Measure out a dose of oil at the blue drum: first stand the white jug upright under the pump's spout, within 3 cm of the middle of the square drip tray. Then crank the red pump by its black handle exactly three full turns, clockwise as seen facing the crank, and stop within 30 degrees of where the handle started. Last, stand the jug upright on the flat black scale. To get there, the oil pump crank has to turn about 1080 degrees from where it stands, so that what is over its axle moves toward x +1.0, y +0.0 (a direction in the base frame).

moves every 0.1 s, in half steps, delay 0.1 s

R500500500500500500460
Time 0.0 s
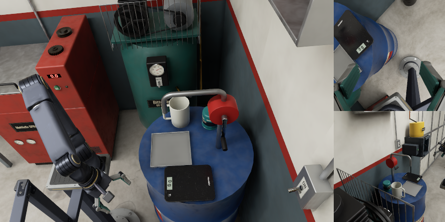C549 R438696334539592497439523424096e378626398

R512504501497492499460
R529510504490482498460
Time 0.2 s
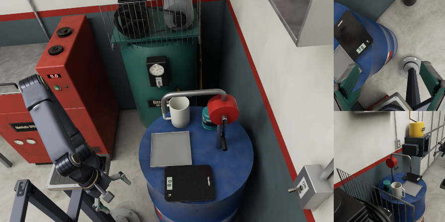C549 R438696334539592497440523423096e378626398

R547516511485470496500
R560522518480458496500
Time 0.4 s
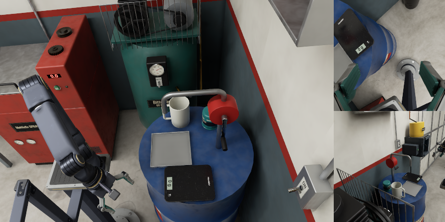C549 R442698335540592496447519417093e378626397

R567526524478452495460
R569530529475450494460
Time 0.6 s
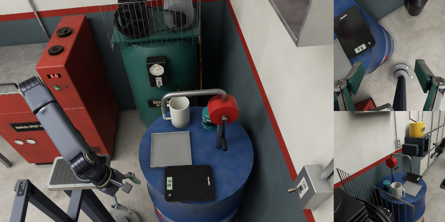C549 R449701337542591496463513408078e379626394

R567532534474448492466
R564534541473446495500
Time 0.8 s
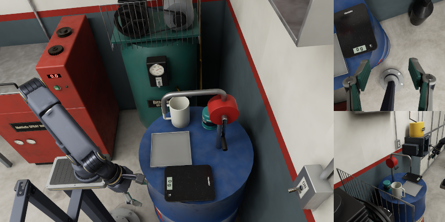C549 R457704341544590496481505402060e381625392

R556534544473448495500
R549536547473448495500
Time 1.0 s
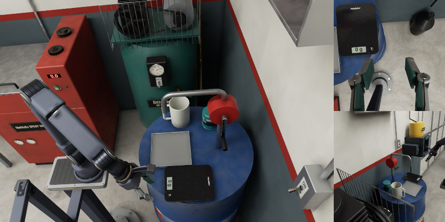C549 R464708345546589496502495400051e384625389

R544536550473448495500
R539538550471448496500
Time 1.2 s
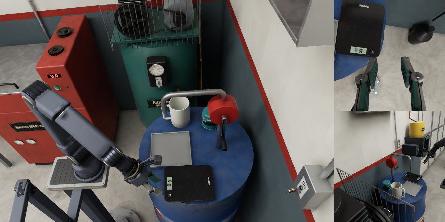C549 R469712351548587497521485404040e386624387

R533538551471448499500
R527536552471448499500
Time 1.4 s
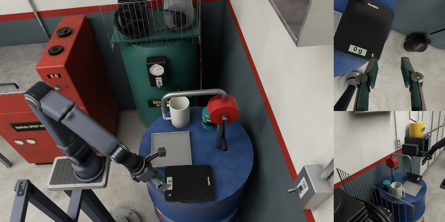C549 R473716356550586497540474412040e389624386

R521534550471450499500
R517534550471450499500
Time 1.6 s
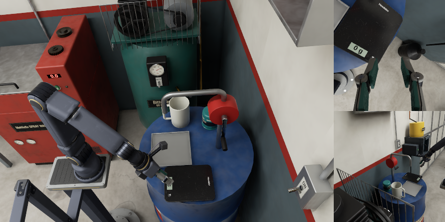C549 R476720362551586497556464425040e392624384

R512534548471450499500
R509530547471450499500
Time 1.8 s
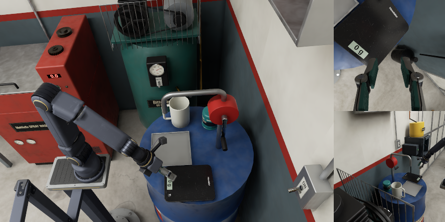C549 R478724367552585497569456442040e395625384

R509528547469450499500
R506526546469452499500
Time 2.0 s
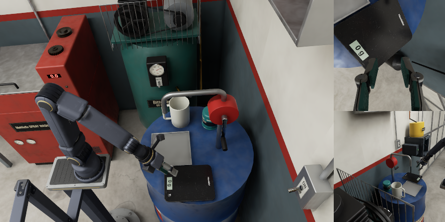C549 R479728372553585497578450461040e397625383

R504520540471456499500
R506516535475462499500
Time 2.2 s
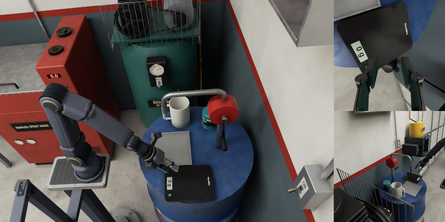C549 R479731377554584497583446482040e400625383

R505514533478466500500
R504512536475462499500
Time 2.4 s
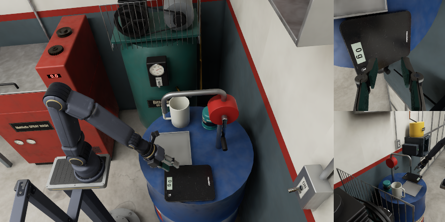C549 R480732381555583497583445499040e402625384

R506512541470456497500
R508510545467454496500e515504537
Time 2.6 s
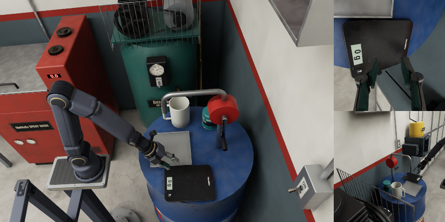C549 R480733384556583497582445513040e404626386

R508508549467452496500
R511504555469450495500
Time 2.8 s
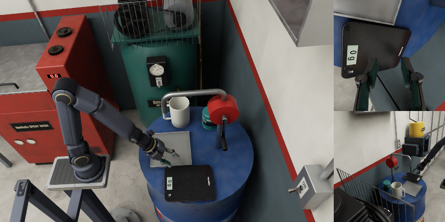C549 R481735390558581496575448540040e406626390

R512500554468452493500
R515496559467452491500
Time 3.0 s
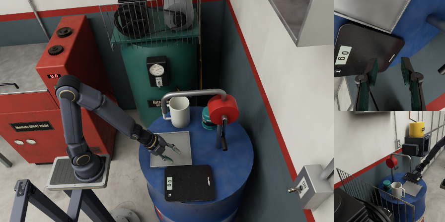C549 R482735394560580497568451554040e407627394

R516492566469452490500
R516488572470452488500
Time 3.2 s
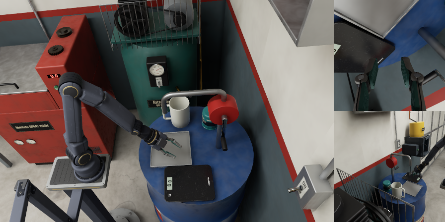C549 R484735403564577499551459576040e408628398

R515486579472452487500
R515480588471450485500e499504521
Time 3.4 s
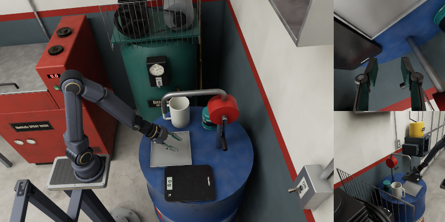C549 R486733411567574502534466588040e408628402

R514476595472450482500e501502511
R511472601474452479500e502502508
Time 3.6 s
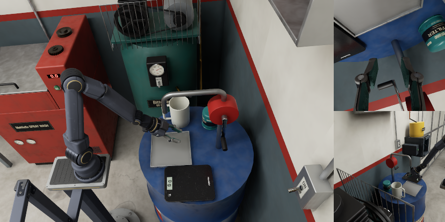C549 R488731421571570507515475596040e407629405

R507468607476454478500e502502508
R502468601480460481500e504502503
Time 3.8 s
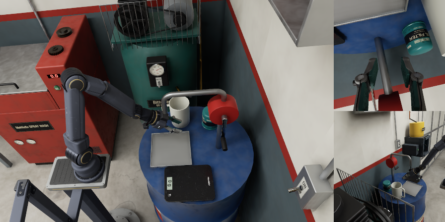C549 R489728433574566514495484599040e408629406

R496470590483466484500e503502501
R494474571489472485500e501500502
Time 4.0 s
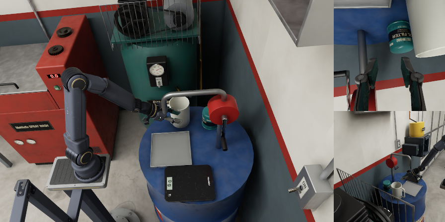C549 R489725444576562520481493598040e408630407

R494478556492478488500e499500503
R495486536495488494500e499500503
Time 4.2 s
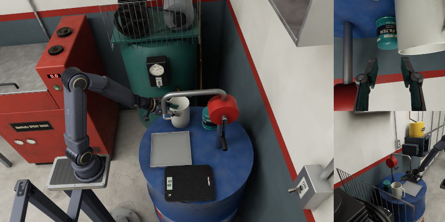C549 R488722451577559525471498596040e408630407

hold
R501500502500498500500
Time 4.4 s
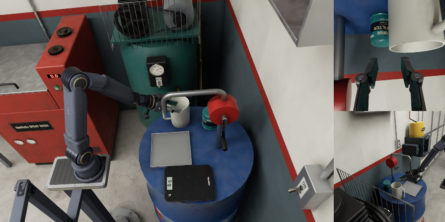C549 R487721454577558526468500595040e408630408

R500500500
hold
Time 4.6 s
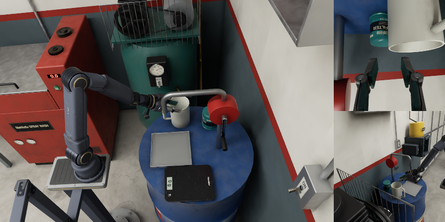C549 R488721454577558526467500595040e408630408

R511512504
R528528511
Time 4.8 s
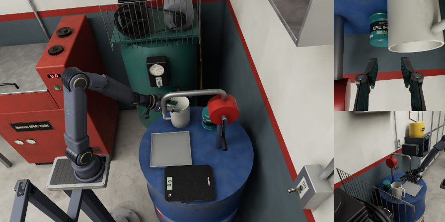C549 R488721454577558527467500595040e408630408

R536542516
R536548516502500499492
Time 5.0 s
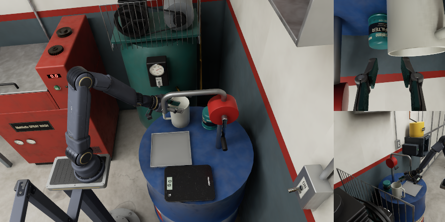C549 R491725456577558527467500595040e411632410

R530542512
R521534508500500500500
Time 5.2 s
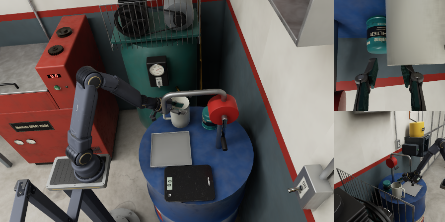C549 R495730457577558527467499595040e417635415

R511520504
R503508501
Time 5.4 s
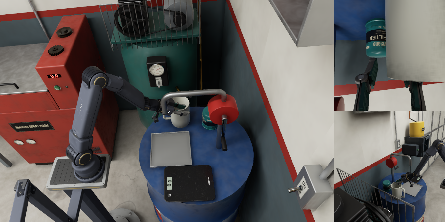C549 R497734458577558527468500595039e421638417

hold
R500500500500500500468
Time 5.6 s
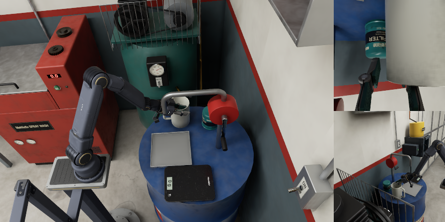C549 R498734458577557527468500595032e421638418

hold
hold
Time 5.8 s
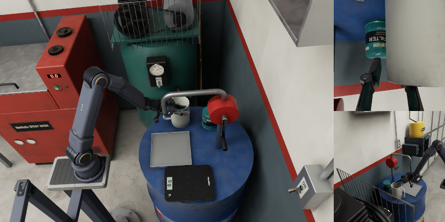C549 R498734458577557527468500595025e422638418

hold
hold
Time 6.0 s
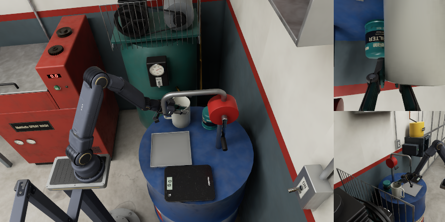C549 R497734458577557527468500595011e422638418

hold
hold
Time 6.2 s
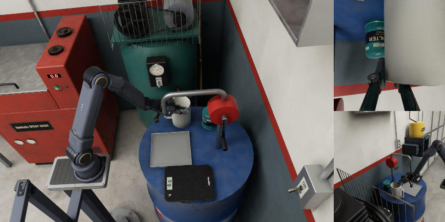C549 R498734458577557527468500595011e421638418

hold
hold
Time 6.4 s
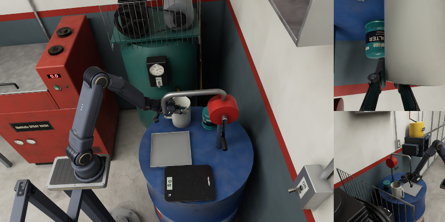C549 R498734458577557527468500595010e421638418

R500492500
R500480500
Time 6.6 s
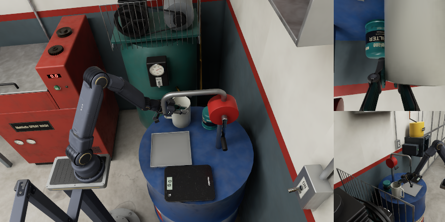C549 R497734458577558527468500595010e421638418

R500470500
R500466500
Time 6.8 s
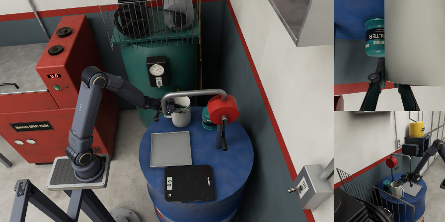C549 R497731458577558527467500595010e420638417

R500476500
R500490500
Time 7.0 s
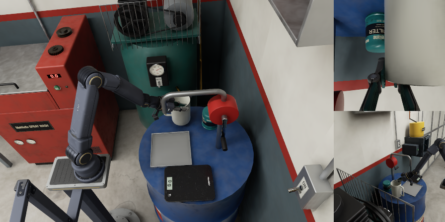C549 R497728458577557527467500595010e418636415

hold
hold
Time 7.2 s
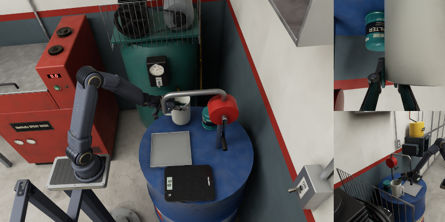C549 R497727458577557527467500595010e417635415

R492500484500498500500
R484500466500494500500
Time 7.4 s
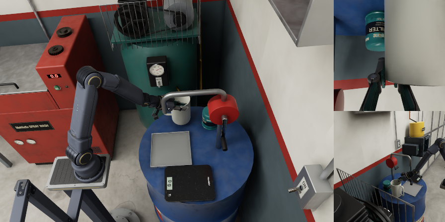C549 R497727458577557527467500595010e417635415

R479498450500486500500
R476498436500480500500
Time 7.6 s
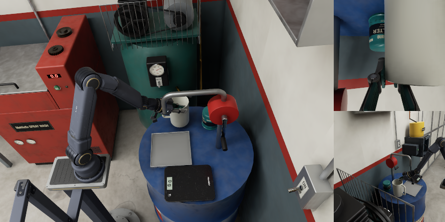C549 R495727453576557529464500593010e417634412

R471500421500474500500
R470500413500472500500
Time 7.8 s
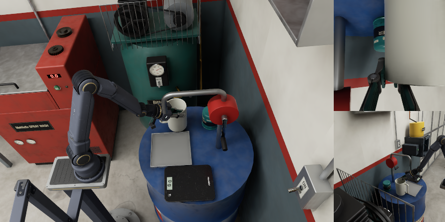C549 R492727445574557536456500590010e417632405

R474500413500472500500
R481500414500472500500
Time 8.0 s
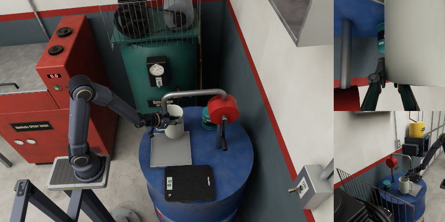C549 R489727435569557544447500585010e416630396

R487502422500474500500
R491504434500478500500
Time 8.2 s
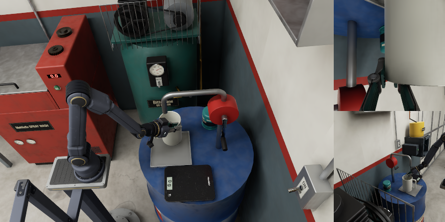C549 R487727426565557551438500579010e416629389

R493512448500486500500
R496520464
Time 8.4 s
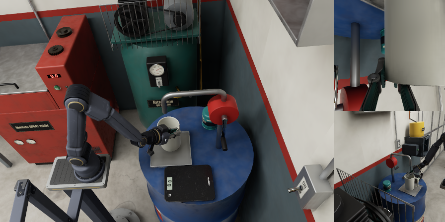C549 R486728419561557556433500574010e416629385

R499524480
R501522493498500501530
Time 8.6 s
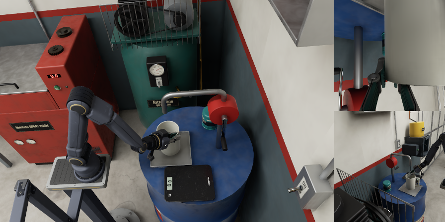C549 R486730416560557556432500573010e419630383

hold
R500502500
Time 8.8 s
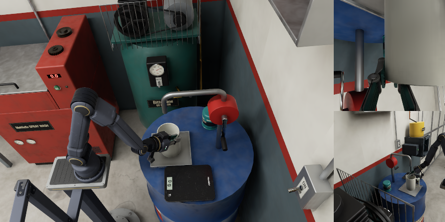C549 R486732415560557556432500573010e421631382

hold
hold
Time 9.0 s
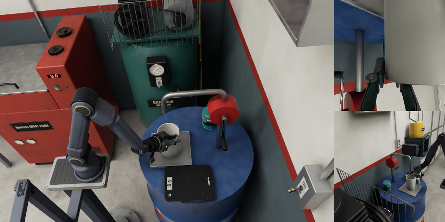C549 R486732415560557556432500573019e422631382

hold
hold
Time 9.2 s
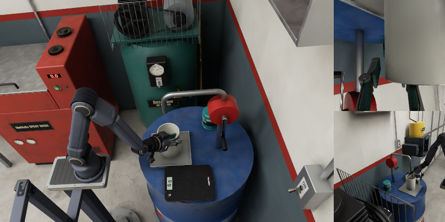C549 R486732415560557556432500573036e422631382

hold
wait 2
R500478500
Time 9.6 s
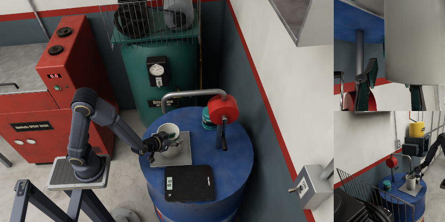C549 R486732415560558556432500573040e422631382

R504454498499498498500
R523442491489490492500
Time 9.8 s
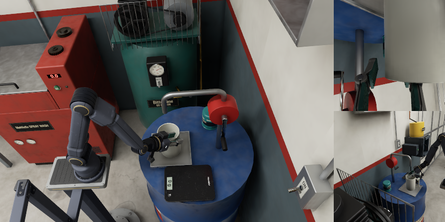C549 R486730415560558556432500573040e419630382

R544444481477480484500
R567466468467472478500
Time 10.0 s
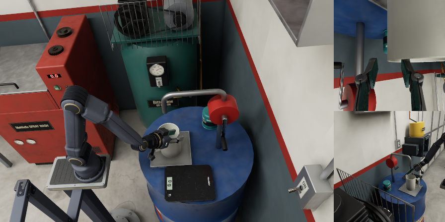C549 R488724414559558556429504571040e414628383

R582490459462470476510
R588502456461468474500
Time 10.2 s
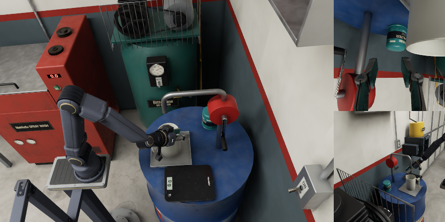C549 R495720411558560555423519561040e414628382

R588502458460466472500
R587502459460468472500
